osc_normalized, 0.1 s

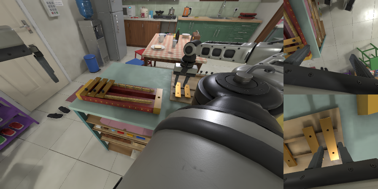R 204 -570 67, 0 -1 -100, 91 42 0, 40. L 428 -20 275, 0 0 -100, 0 100 0, 110. Base. Head -51 44. Camera 92 -63 430, 45 -55 -70, -77 -63 0

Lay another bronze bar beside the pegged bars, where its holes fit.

[0.001, -0.002, -0.051, 0.000, 0.000, 0.000, 0.27, 0.000, 0.000, 0.000, 0.000, 0.000, 0.000, -1.00, 0.000, 0.000, 0.000, 0.000, 0.000]
